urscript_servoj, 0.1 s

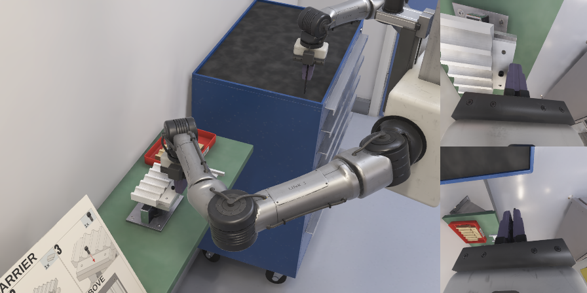R joints 95 48 -87 122 -83 94 -32, 429 -190 214, -1 1 -100, -96 -27 0, 4. L joints 73 60 -76 102 82 -91 -38, 511 359 109, 0 0 -100, -98 -20 0, 0. Torso joints 358. Base. Camera -226 1374 1205, 41 -68 -61, -84 -54 3
servoj([1.6574, 0.8458, -1.5180, 2.1292, -1.4526, 1.6361, -0.5565]) # right
rq_move(243) # right
servoj([1.2686, 1.0554, -1.3183, 1.7757, 1.4274, -1.5876, -0.6655]) # left
rq_move(255) # left
set_torso([0.358])
set_base([0.000, 0.000, 0.0000])

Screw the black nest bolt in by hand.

servoj([1.6569, 0.8445, -1.5179, 2.1306, -1.4526, 1.6344, -0.5539]) # right
rq_move(255) # right
servoj([1.2735, 1.0229, -1.3167, 1.7360, 1.4218, -1.5948, -0.6737]) # left
set_base([0.000, 0.000, -0.0004])
